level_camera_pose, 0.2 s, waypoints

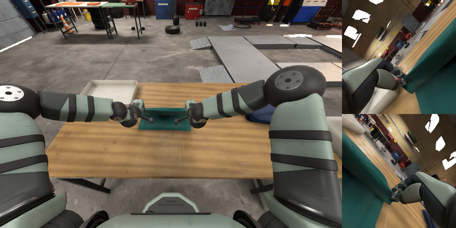R 92 497 449, -1 91 42, 0 -42 91, 0, tips 14 29 106, 19 43 106, 2 42 106, -11 38 103. L -161 498 455, 0 90 43, 1 43 -90, 0, tips 13 -30 105, 19 -43 106, 7 -43 107, -10 -38 102. Base. Head 0 50. Camera 1378, 0 77 64, 100 0 0
R523624362499591542500458591000t500500500i500500500m500500500r500500500 L460625364500590543501543410000t500500500i500500500m500500500r500500500 B500500500 E500500

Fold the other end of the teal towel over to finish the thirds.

R523627359499589545499455589000t502530486i497482491m502492495r500501500 L460628361500589546501546411000t503473487i497519491m497510494r500499500 E499499
